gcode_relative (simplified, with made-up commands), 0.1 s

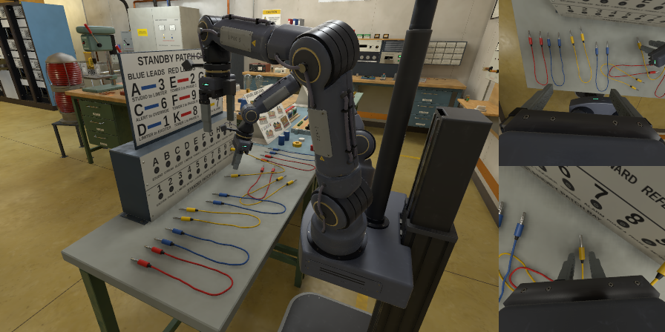R 522 -112 59, 22 17 -96, 63 -78 0, 26. L 410 173 333, 0 0 -100, 0 -100 0, 110. Base. Camera 19 797 544, 39 -81 -43, -90 -44 1

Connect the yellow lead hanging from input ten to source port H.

G4 P0
